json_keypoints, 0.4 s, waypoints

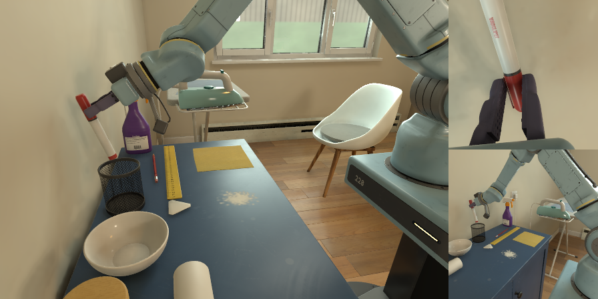R 750 -83 219, 87 10 -48, -11 99 1, 19. Camera 607 430 352, -18 -90 -41, -98 19 0
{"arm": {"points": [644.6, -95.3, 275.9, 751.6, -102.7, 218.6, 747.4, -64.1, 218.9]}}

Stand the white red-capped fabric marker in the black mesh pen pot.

{"arm": {"points": [635.0, -93.4, 216.2, 740.8, -91.4, 158.7, 738.6, -71.5, 158.8]}}
